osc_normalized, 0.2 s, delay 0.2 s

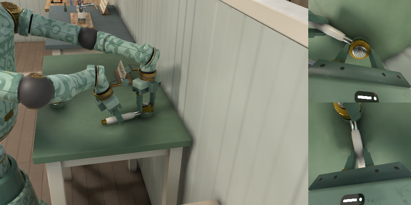R 531 106 878, 33 25 -91, 59 -81 -1, 23. L 627 175 904, 0 0 -100, 60 80 0, 59. Camera 762 -934 1548, -8 87 -49, 99 12 5

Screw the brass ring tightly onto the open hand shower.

[0.000, 0.000, 0.000, 0.000, 0.000, 0.000, 0.75, 0.002, 0.002, -0.002, 0.000, 0.000, 0.041, -0.34]
